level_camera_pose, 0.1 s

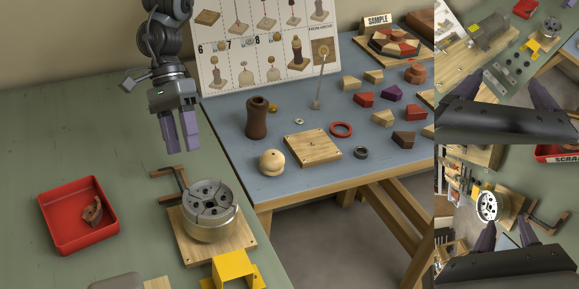R -67 574 646, 21 76 -62, -71 55 44, 46. L 162 491 218, -62 72 31, 54 11 83, 94. Base. Camera 705, 0 66 75, 100 0 0
R483643411521576438429555544046 L540623305438572531554511583094 B500500500

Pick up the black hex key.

R481645416524567430412545513045 L540623304
